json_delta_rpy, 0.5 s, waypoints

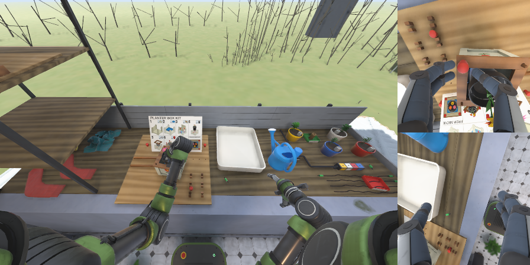R 371 -390 255, 37 -18 -91, -91 -29 -31, 124, tips 0 -71 145, 12 70 147, -12 70 147. L 546 143 193, 0 0 -100, 28 96 0, 31, tips 0 24 145, 12 -24 147, -12 -24 146. Base. Head 0 46. Camera 113 -1 928, 70 0 -72, 0 -100 0

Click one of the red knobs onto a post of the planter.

{"right": {"position": {"x": 1.1, "y": 0.3, "z": -0.5}, "rotation": {"roll": -0.1, "pitch": 0.0, "yaw": 0.0}, "thumb": {"thumb_x": 0.0, "thumb_y": 0.1, "thumb_z": 0.0}, "index": {"index_x": 0.0, "index_y": -0.1, "index_z": 0.1}, "middle": {"middle_x": 0.0, "middle_y": -0.1, "middle_z": 0.1}}, "left": {"position": {"x": 0.4, "y": 0.3, "z": -20.1}, "thumb": {"thumb_x": 0.0, "thumb_y": 0.5, "thumb_z": 0.0}, "index": {"index_x": 0.0, "index_y": 1.2, "index_z": -0.5}, "middle": {"middle_x": 0.0, "middle_y": 0.4, "middle_z": -0.1}}, "base": {"forward": 0.0, "left": -0.1, "turn_left": 0.0}}
